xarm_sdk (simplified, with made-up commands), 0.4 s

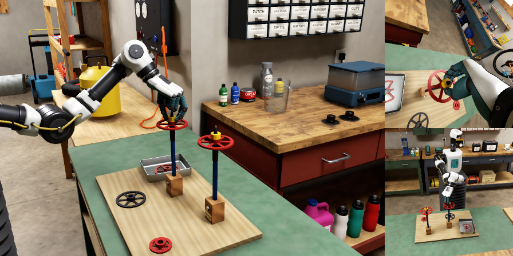R 655 -240 298, 0 0 -100, 71 -70 0, 18, tips 10 30 124, 25 62 126, 7 64 125, -10 43 55, -22 42 50. Base. Camera 129 -1136 650, 52 78 -35, 83 -56 -1
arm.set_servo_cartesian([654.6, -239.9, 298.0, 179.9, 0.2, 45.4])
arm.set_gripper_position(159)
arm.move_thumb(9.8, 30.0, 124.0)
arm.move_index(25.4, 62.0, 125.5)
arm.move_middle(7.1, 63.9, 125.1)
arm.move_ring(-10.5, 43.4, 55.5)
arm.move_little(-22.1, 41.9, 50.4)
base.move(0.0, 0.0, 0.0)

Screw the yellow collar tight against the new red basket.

arm.set_servo_cartesian([654.9, -239.8, 299.5, 180.0, 0.3, 45.2])
arm.set_gripper_position(31)
arm.move_thumb(26.8, 65.0, 108.0)
arm.move_index(20.7, 43.7, 118.1)
arm.move_middle(5.5, 47.4, 117.6)
arm.move_ring(-10.7, 43.7, 55.4)
arm.move_little(-21.7, 41.9, 50.3)
base.move(0.0, -0.2, 0.0)
